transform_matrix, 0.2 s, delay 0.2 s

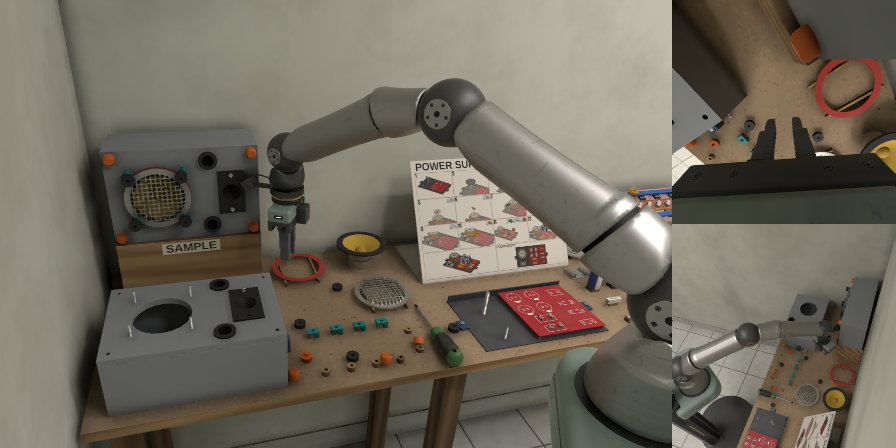R 665 -268 130, -1 0 -100, 8 -100 0, 20. Base. Camera 295 597 670, 26 -85 -45, -95 -31 4
matrix: 0.996 0.085 -0.005 0.665 0.085 -0.996 0.003 -0.268 -0.005 -0.004 -1.000 0.130; gripper: 0.020
base: 0.000 0.000 0.000

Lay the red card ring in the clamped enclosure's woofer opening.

matrix: 0.937 0.350 -0.001 0.665 0.350 -0.937 0.002 -0.334 0.000 -0.002 -1.000 0.070
